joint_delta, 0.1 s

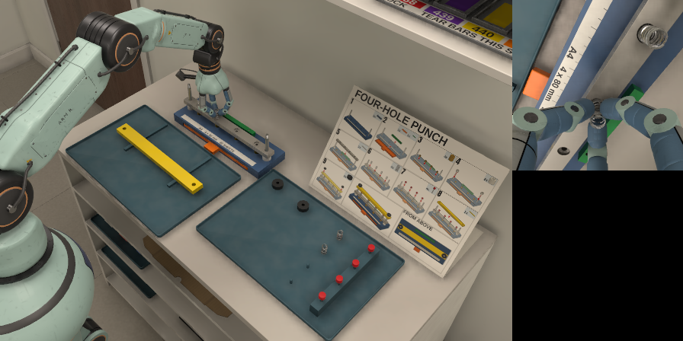R joints -12 60 59 -4 55 13, 653 127 87, 4 -3 -100, 100 2 4, 8, tips 0 -12 146, 10 6 146, -12 6 145. Torso joints 319. Base. Camera -131 -816 1125, 49 48 -73, 70 -71 0

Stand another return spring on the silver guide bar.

R500504500500496500492t500507497i491495495m511494494
